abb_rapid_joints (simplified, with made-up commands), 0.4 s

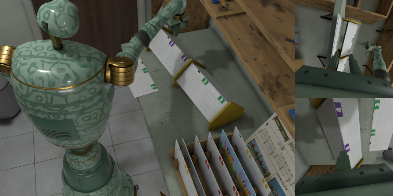R joints 75 0 48 53 86 135 56, 593 -413 209, 8 4 -100, -60 80 -2, 0. L joints 26 22 -69 85 -146 -17 -86, 420 -74 46, 50 -86 -1, 1 -1 100, 32. Torso joints 423. Base. Camera -908 -519 1357, 66 12 -74, 16 -99 -2
T_ROB_R: MoveAbsJ [75.3,0.0,47.8,52.9,86.1,135.3,55.6], v10, fine, tool0;
T_ROB_R: g_MoveTo 0.0;
T_ROB_L: MoveAbsJ [25.8,21.9,-69.3,85.0,-146.5,-16.9,-85.6], v10, fine, tool0;
T_ROB_L: g_MoveTo 31.8;
Set_torso [422.6];
Set_base [0.0,0.0,0.0];

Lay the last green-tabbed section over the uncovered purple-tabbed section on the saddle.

T_ROB_R: MoveAbsJ [75.4,0.0,47.8,53.1,85.9,135.6,55.4], v10, fine, tool0;
T_ROB_L: MoveAbsJ [30.5,17.0,-75.8,72.3,-140.9,-26.5,-82.3], v150, fine, tool0;
Set_base [0.1,0.0,0.0];
